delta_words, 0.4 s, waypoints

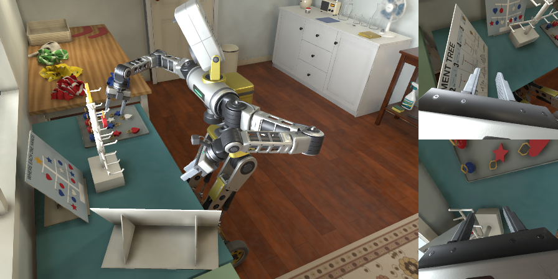R -465 807 1371, -29 93 -25, 85 36 37, 64. L -61 709 799, -69 72 8, 17 5 98, 36. Base. Camera 1026, 1 58 82, 100 -2 0

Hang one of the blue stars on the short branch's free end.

R left 57 down 53 away 89 tipaway 3 cw 21 tipright 12 L right 0 B500500500
